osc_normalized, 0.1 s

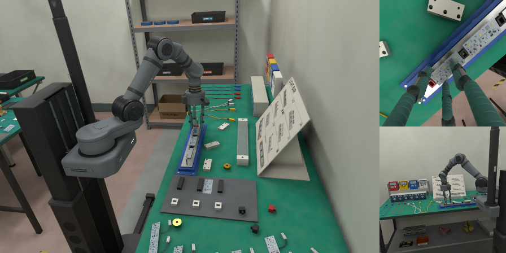R 395 387 50, -1 -12 -99, 0 -99 12, 45. Base. Camera 600 -778 734, -17 85 -50, 98 16 -7

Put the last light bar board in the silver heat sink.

[0.001, -0.006, 0.052, 0.000, 0.000, 0.000, 0.13, 0.000, 0.000, 0.000]
